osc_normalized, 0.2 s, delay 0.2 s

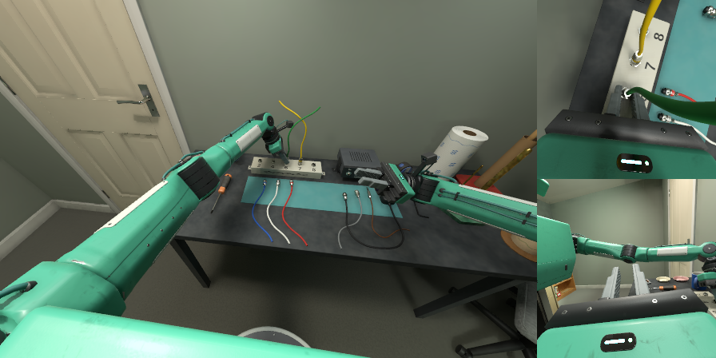R 529 -193 254, -17 95 28, 99 15 7, 22. L 823 13 62, 6 -50 -86, -99 -13 0, 17. Camera 137 8 598, 71 9 -70, 12 -99 0

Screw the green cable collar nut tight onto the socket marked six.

[0.000, 0.000, 0.000, 0.000, 0.000, 0.000, 0.60, -0.004, -0.005, -0.004, -0.004, 0.013, 0.441, 0.42]
